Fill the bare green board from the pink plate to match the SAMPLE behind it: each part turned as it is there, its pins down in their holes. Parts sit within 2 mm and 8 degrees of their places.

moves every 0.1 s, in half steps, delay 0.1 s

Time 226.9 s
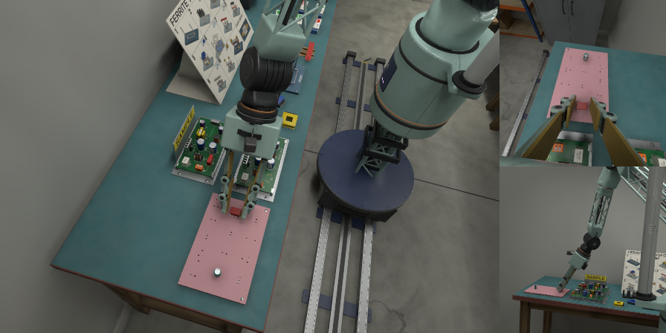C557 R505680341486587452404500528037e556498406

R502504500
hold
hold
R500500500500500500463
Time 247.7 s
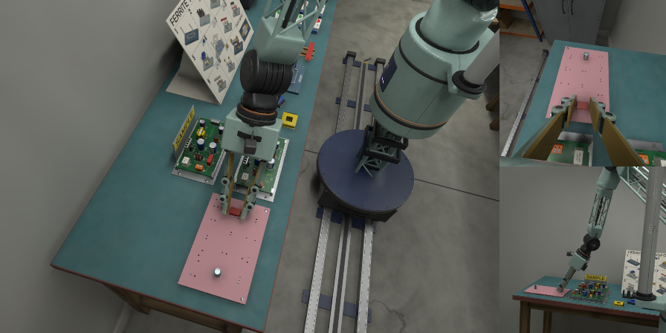C557 R505682341486587452404500528036e555499406

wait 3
R500494500500500500517
R500486500
R502480500
R502482500
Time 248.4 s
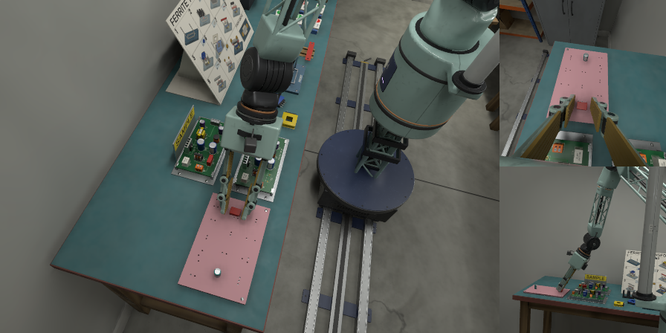C557 R505680341486587452404500528048e556498406

R500486500
R498490500
hold
hold
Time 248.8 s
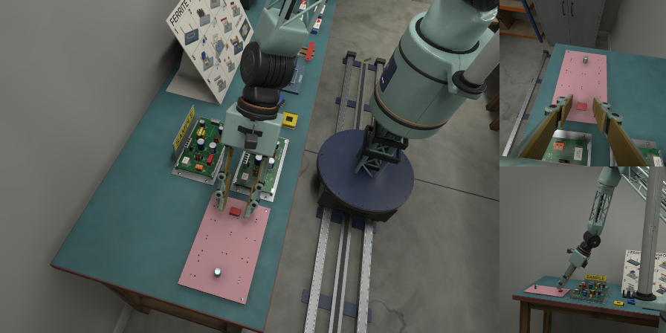C557 R505677341486587452404500528053e557496407

hold
R500508500500500500484
R500516500
R500520500
R500516500
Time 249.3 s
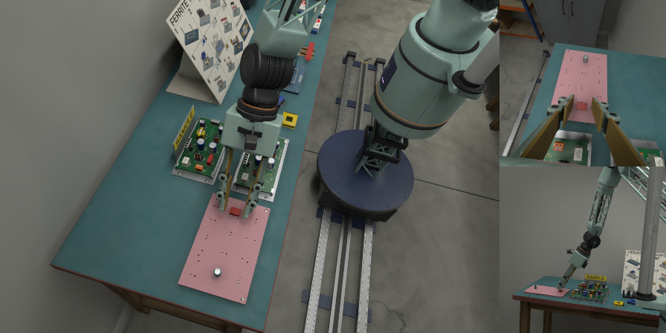C557 R505679341486587452404500528040e557497406

R500512502
R500510500
hold
R500502500
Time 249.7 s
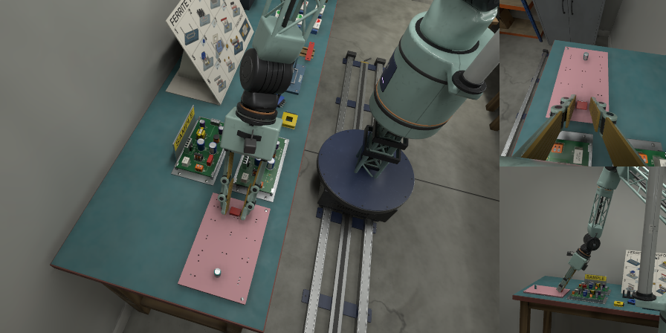C557 R505681341486587452404500528037e555499406

hold
R500500500500500500463
hold
hold
hold
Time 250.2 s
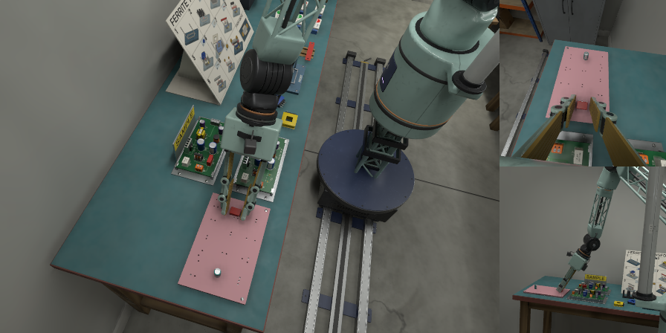C557 R505682341486587452404500528035e555499406

hold
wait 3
R500496500
R500492500
R500488500
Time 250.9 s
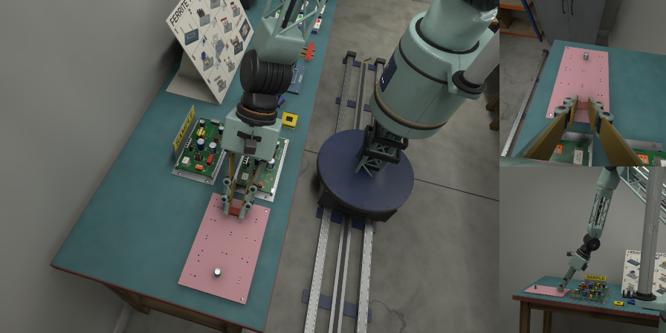C557 R505682341486587452404500528026e555499406

R500490500
R500494500
hold
R502504500
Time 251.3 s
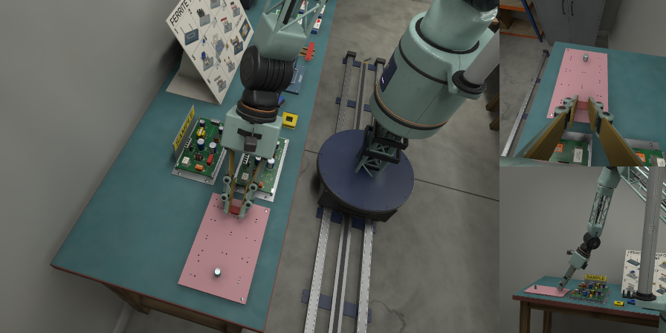C557 R505680341486587452404500528026e556498406

R502510500
R500512500
R500510500
hold
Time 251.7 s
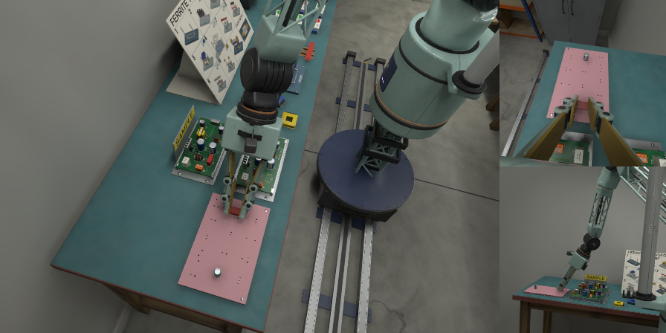C557 R505681341486587452404500528026e556499406

R500502500
hold
hold
R500500500500500500510
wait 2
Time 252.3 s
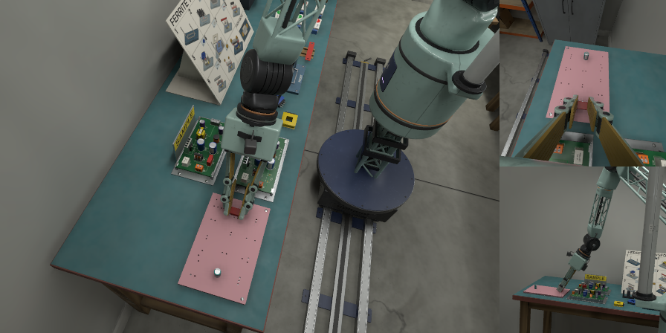C557 R506682341486587452404500527026e555499406

hold
hold
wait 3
R500494500500500500517
R500486500
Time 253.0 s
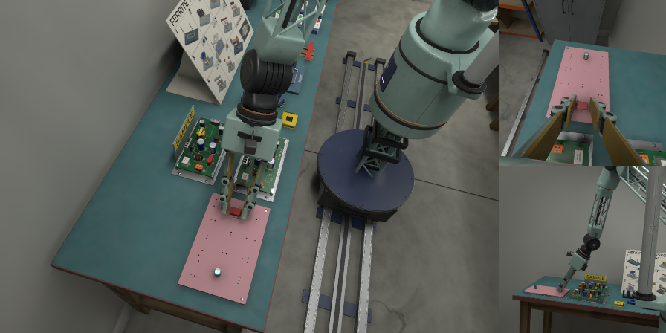C557 R506682341486587452404500528036e555499406

R500480500
R500482500
R500486500
R500490500
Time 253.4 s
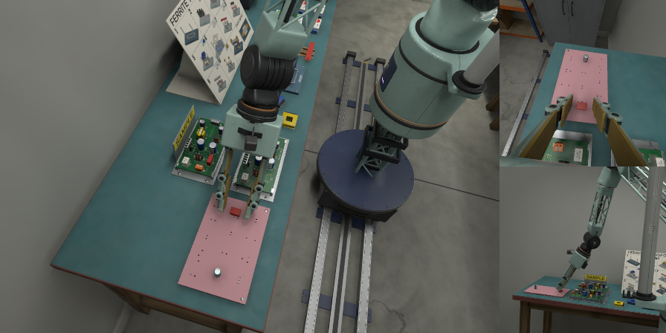C557 R505678341486587452404500528053e557497407

hold
hold
hold
R500508500500500500484
R500516500
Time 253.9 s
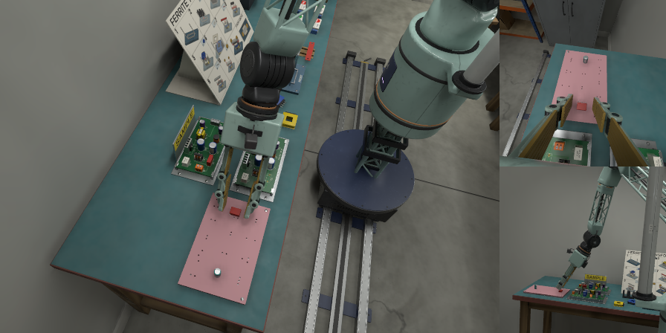C557 R505677341486587452404500527053e557496407

R500520500
R500516500
R500512500
R500510500
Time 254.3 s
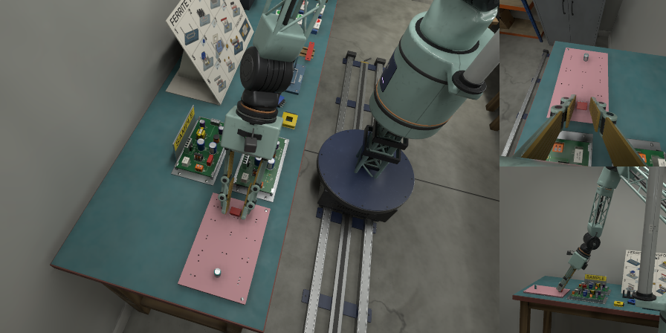C557 R505680341486587452404500527037e556498406

hold
hold
hold
R500500500500500500463
hold
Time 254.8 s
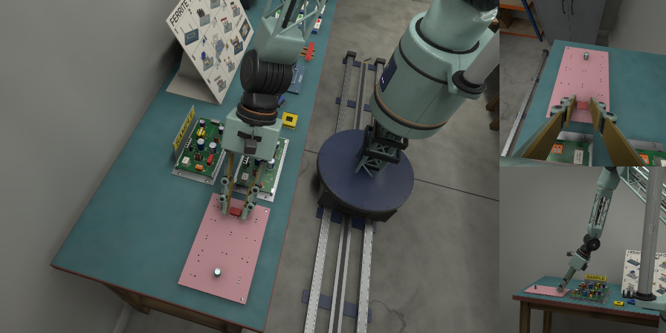C557 R505682341486587452404500527037e555499406

hold
hold
hold
hold
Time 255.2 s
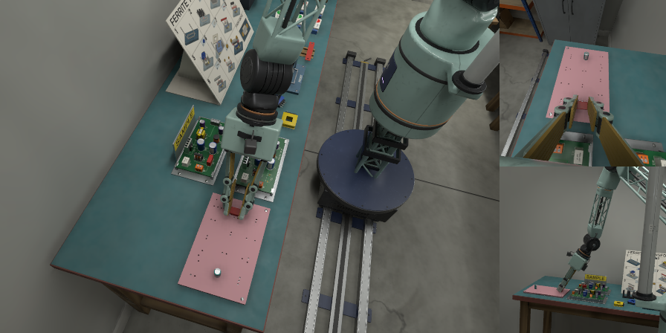C557 R505682341486587452404500527026e555499406

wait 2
R500496500
R500492500
R500488500
R500488500
hold
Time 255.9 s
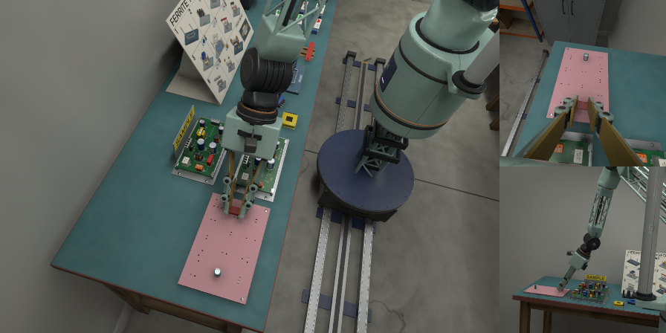C557 R505680341486587452404500528026e556498406

hold
R500506500
R500512500
R500512500
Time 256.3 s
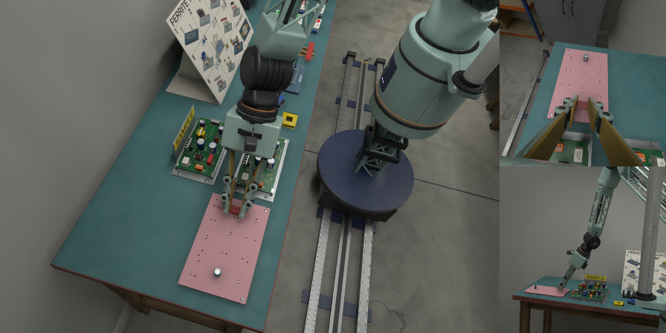C557 R506680341486587452404500527026e556498406

R500510500
hold
hold
hold
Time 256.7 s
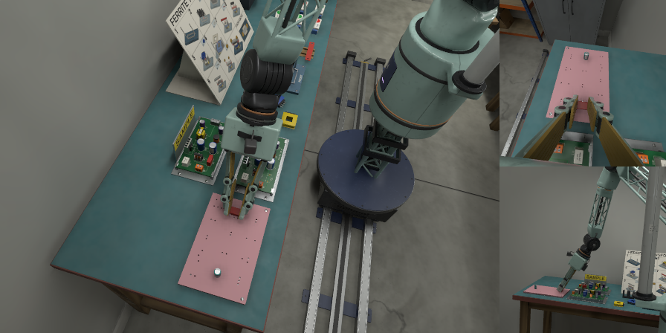C557 R505682341486587452404500527026e555499406

R500500500500500500510
hold
hold
hold
hold
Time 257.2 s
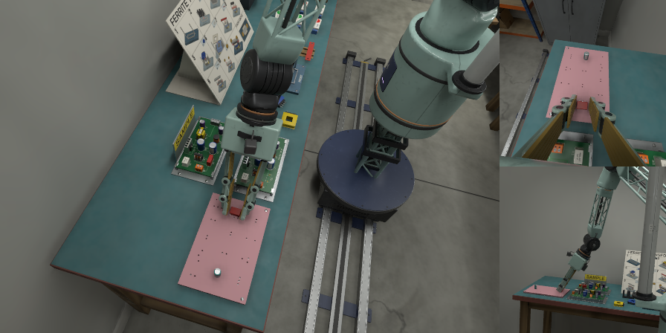C557 R506682341486587452404500527036e555499406

hold
R500494500500500500517
R500486500
R500480500
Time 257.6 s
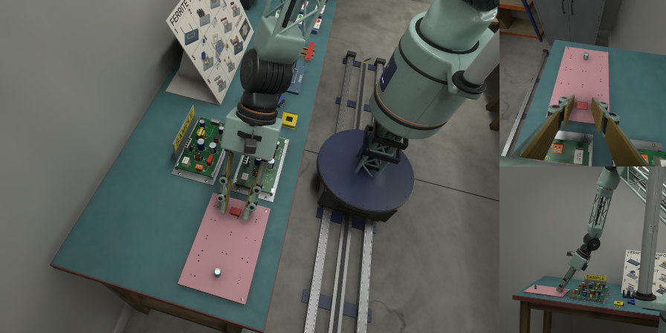C557 R505681341486587452404500527051e555499406

R500482500
R500486500
R500490500500498500500
hold
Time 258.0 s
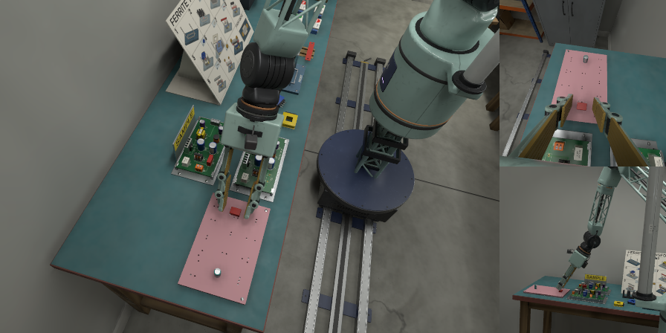C557 R506678341486587452404500527053e557496407

hold
R500500498
hold
hold
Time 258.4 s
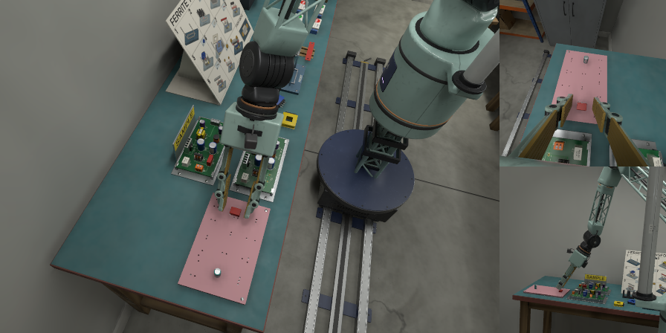C557 R505677341486587452404500527053e557496407

hold
R500508502500500500484
R500516502
R500520502
R500516500
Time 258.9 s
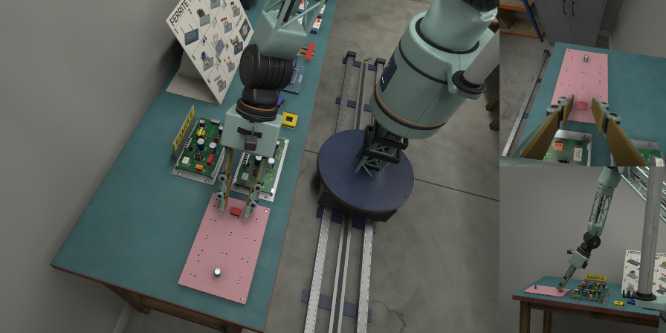C557 R505679341487587452404500527041e557497407

R500512500
R500510500
hold
hold
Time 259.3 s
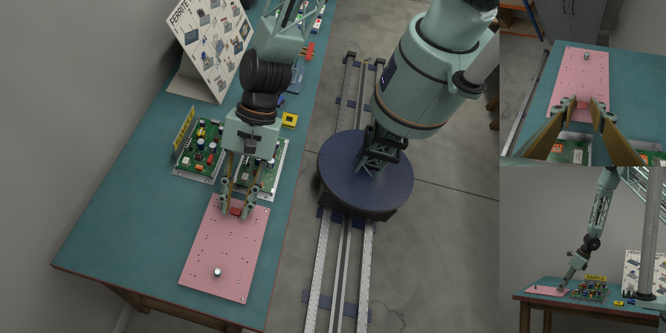C557 R505682341487587452404500527037e555499406

hold
R500500500500500500463
hold
hold
hold
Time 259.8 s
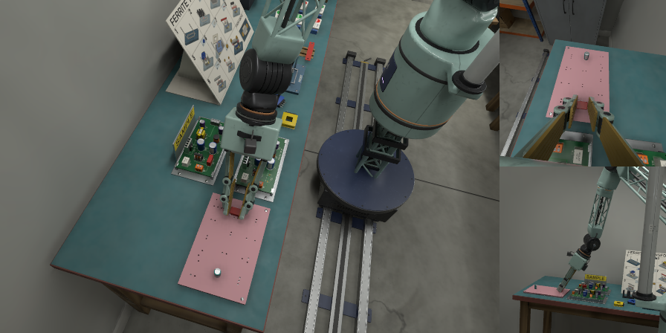C557 R505682341486587452404500527026e555499406

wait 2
R500496500
R500492500
R500488500
R500488500
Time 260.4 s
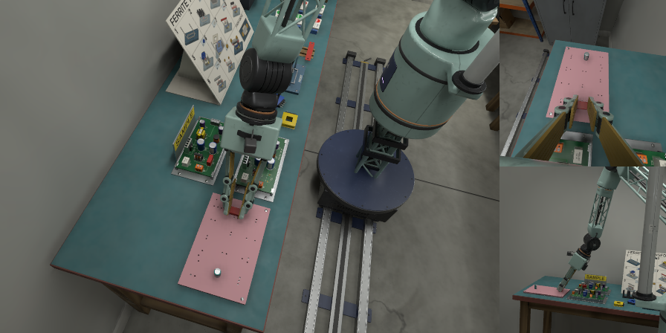C557 R505681341486587452404500527026e555499406

hold
R500500500500502500500
R500506500
R500510500
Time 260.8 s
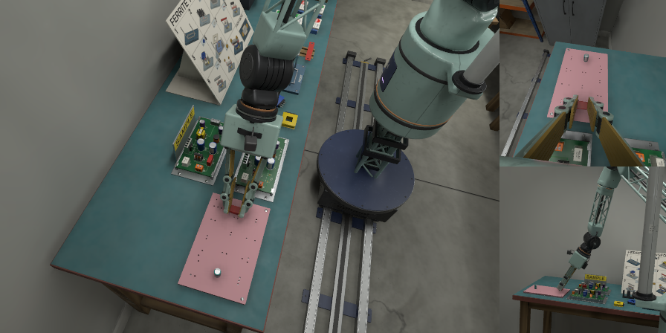C557 R505679341486587452404500527026e556498406

R500512500
R500510500
hold
R500500500
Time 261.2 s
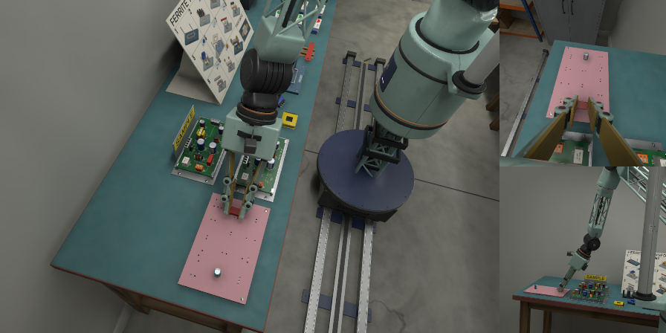C557 R505682341486587452404500527026e555499406

hold
hold
R500500500500500500510
hold
hold
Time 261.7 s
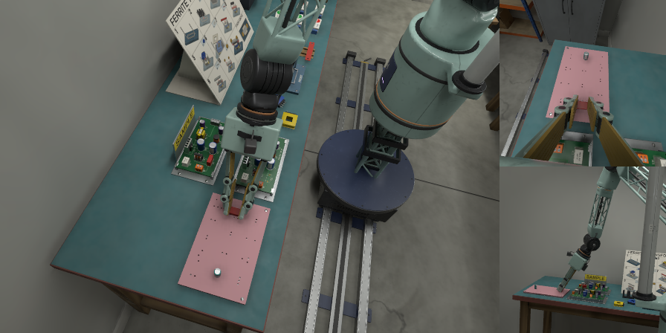C557 R505682341486587452404500528028e555499406

hold
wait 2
R500494500500500500517
R500486500
R500480500
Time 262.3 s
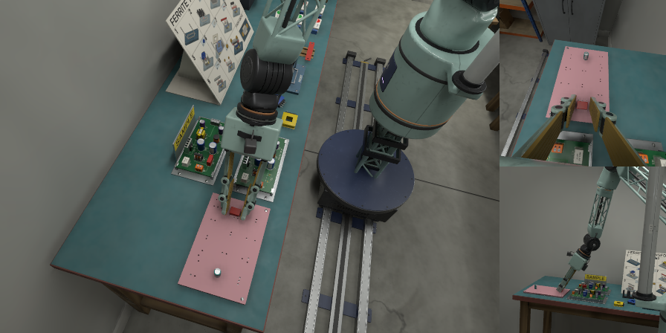C557 R505681341486587452404500528036e555499406

R500480500
R500486500
R500492498500498500500
hold
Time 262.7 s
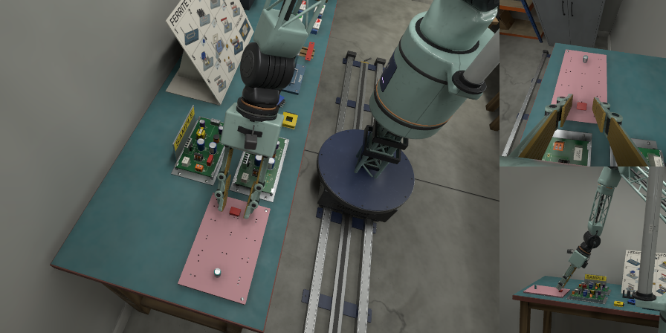C557 R505678341486587452404500528053e557496407

R498498500
hold
hold
hold
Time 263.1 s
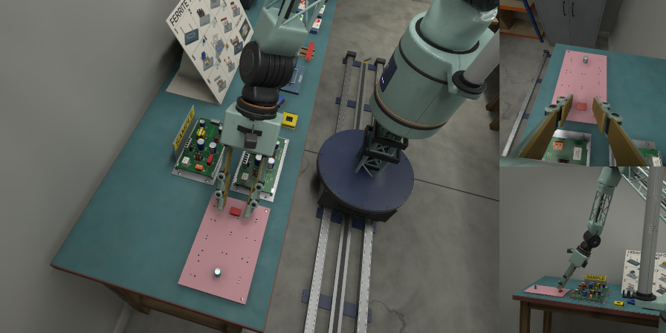C557 R505677341486587452404500527053e557496407

R500510500500500500484
R502516500
R500520500
R500516500
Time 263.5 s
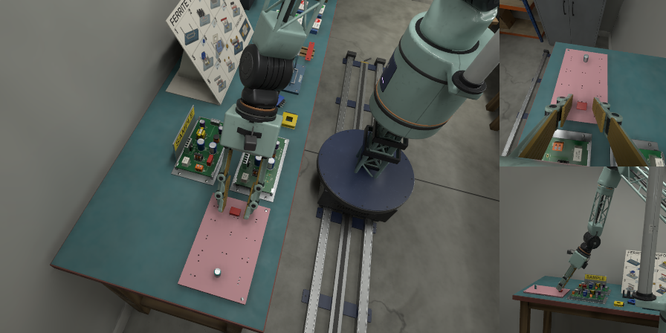C557 R505679341486587452404500527049e556497407

R500514500
R500510500
R500504500
hold
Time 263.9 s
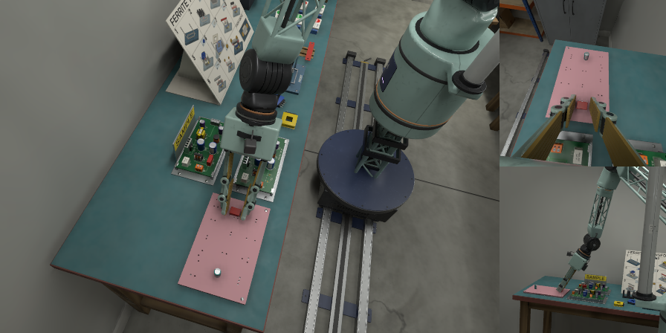C557 R505682341486587452404500527037e555499406

hold
R500500500500500500463
hold
hold
hold
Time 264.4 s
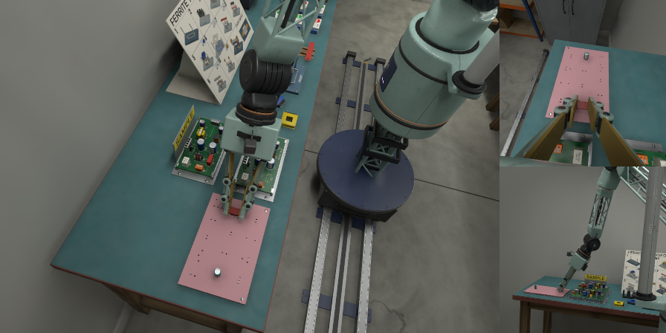C557 R505682341486587452404500527026e555499406

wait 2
R500494500
R500490500
R500488500
R500490500
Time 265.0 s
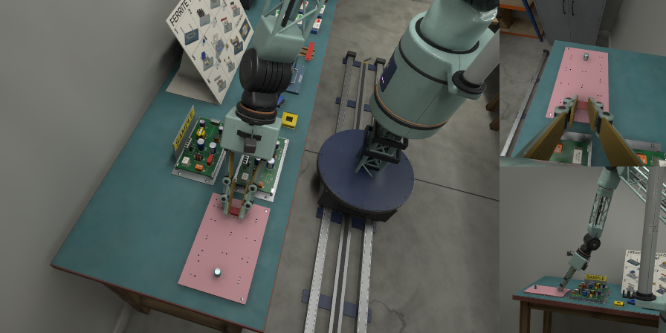C557 R505681341486587452404500527026e556499406

hold
R502500500500502500500
R502508500
R502512500
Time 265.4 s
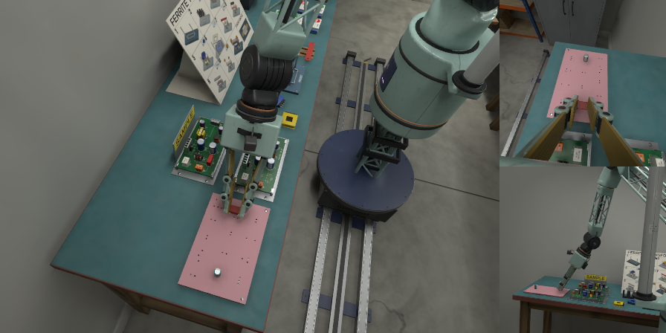C557 R505679341486587452404500527026e556498406

R500512500
R500510500
hold
hold
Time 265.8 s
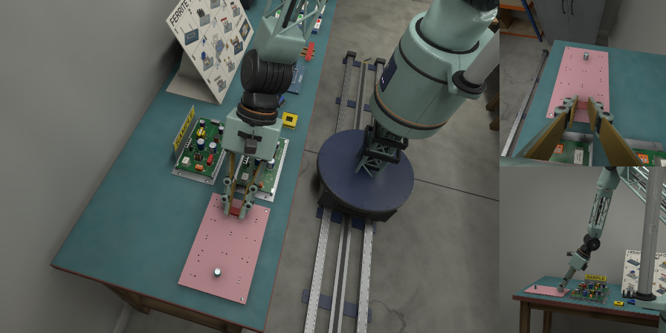C557 R506682341486587452404500528026e555499406

hold
R500500498500500500510
hold
hold
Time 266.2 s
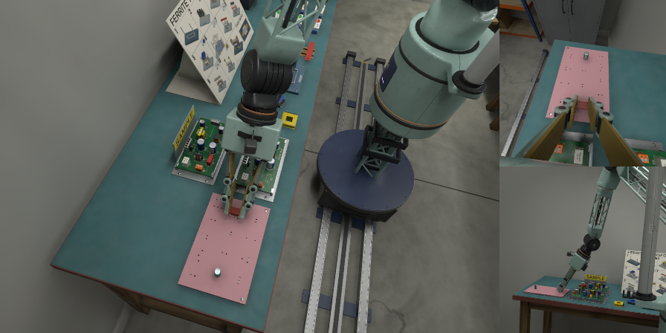C557 R506682341486587452404500528026e555499406

hold
hold
hold
R500494500500500500517
R500486500
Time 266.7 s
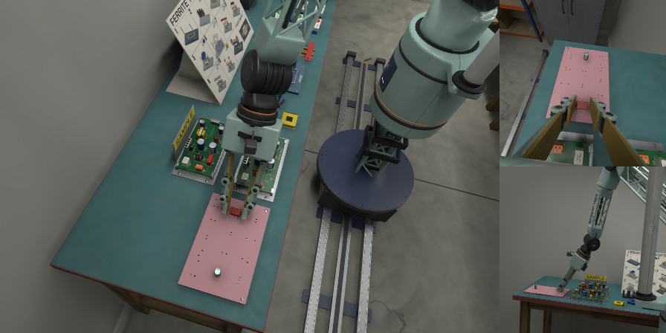C557 R506682341486587452404500528036e555499405

R500480500
R500482500
R500486500
R498490500
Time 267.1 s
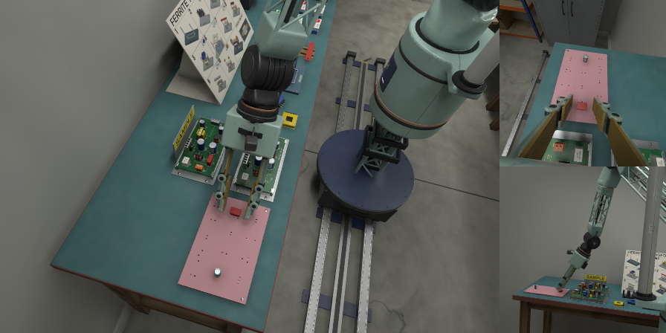C557 R505679341486587452404500528053e557497406

hold
hold
hold
R500506500500498500484
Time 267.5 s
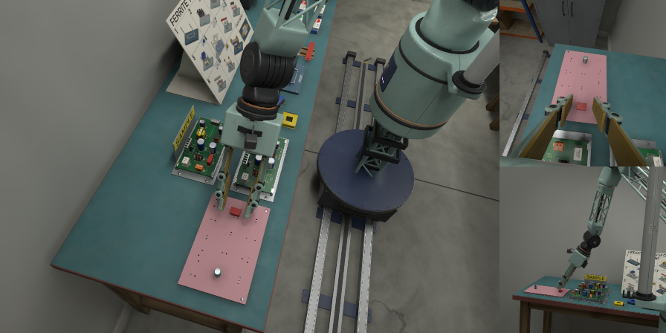C557 R505677341486587452404500528053e557496407

R502516500
R500520500
R500518500
R500512502
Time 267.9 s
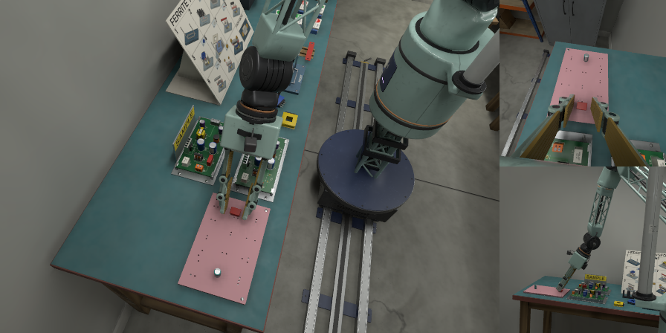C557 R505680341486587452404500527038e556498406

R500510500
R500504500
hold
R500498500500500500463
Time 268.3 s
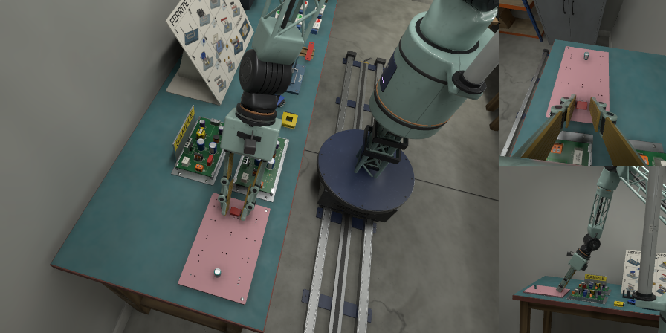C557 R505682341486587452404500527037e555499406

hold
R500500500
hold
hold
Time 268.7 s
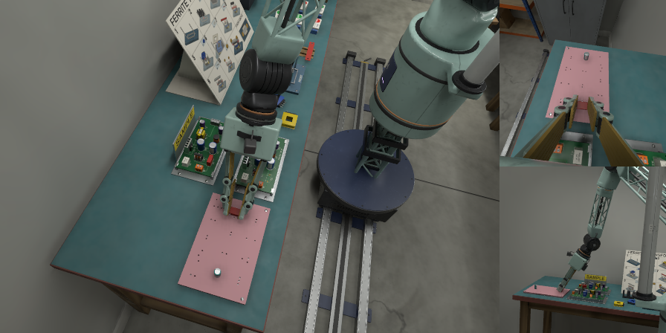C557 R505682341486587452404500527026e555499406

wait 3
R500496500
R500492500
R500490500
R500490500
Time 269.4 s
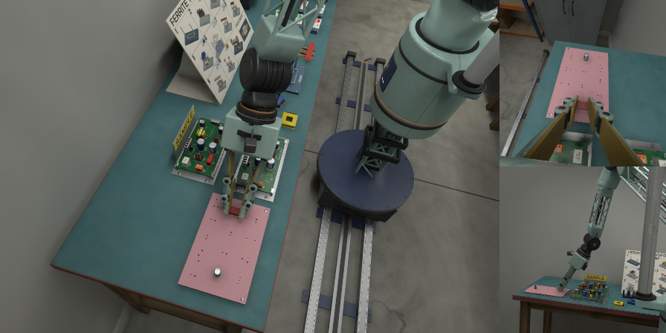C557 R505680341486587452404500527026e555499406

R500494500500502500500
hold
R502504500
R502510500
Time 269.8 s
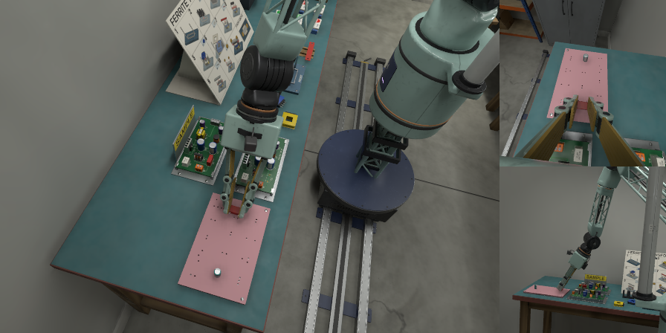C557 R505680341486587452404500528026e556498406

R500512500
R500510500
R500504500
R500502500
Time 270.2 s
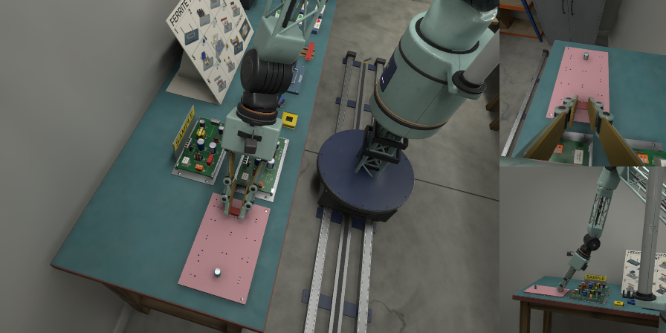C557 R506682341486587452404500528026e555499406

hold
hold
R500500500500500500510
hold
hold
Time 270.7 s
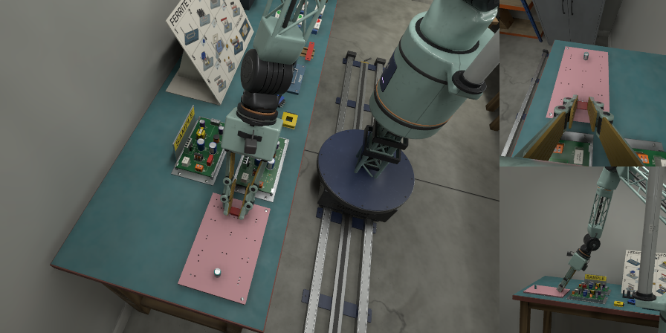C557 R506682341486587452404500528032e555499406

hold
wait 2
R500494500500500500517
R500486500
R500482500
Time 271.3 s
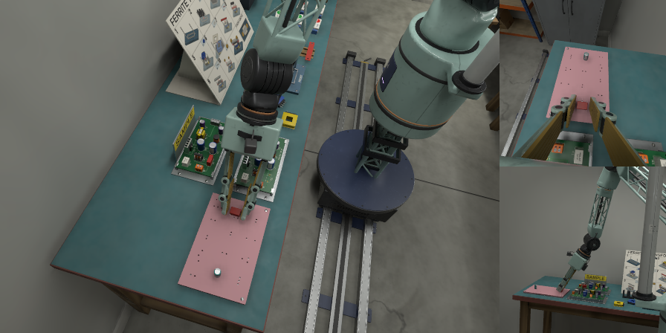C557 R505681341486586452404500528037e555499406

R500482500
R500488500
R500490500
hold
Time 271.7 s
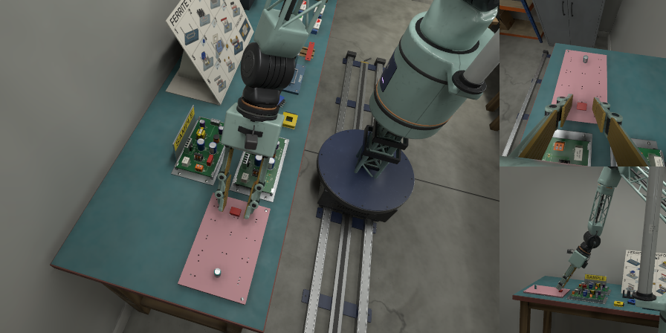C557 R506678341486587452404500528053e557496407

hold
hold
R500508500500500500484
R500514500
R500518500
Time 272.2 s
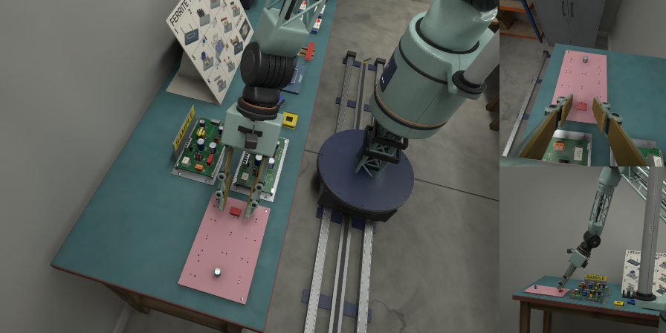C557 R505678341486587452404500528052e557496407

R500516500
R500514500
R500510500
R500504500
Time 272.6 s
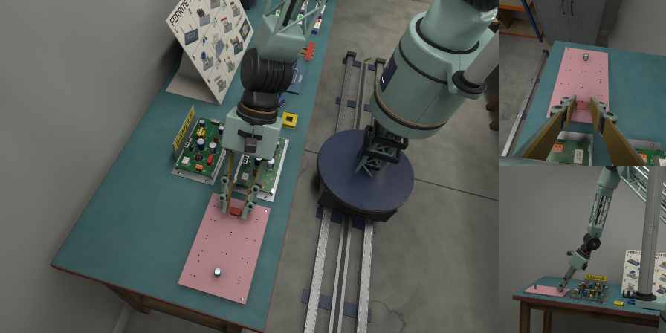C557 R505681341486587452404500528037e556499406

hold
hold
R500500500500500500463
hold
hold
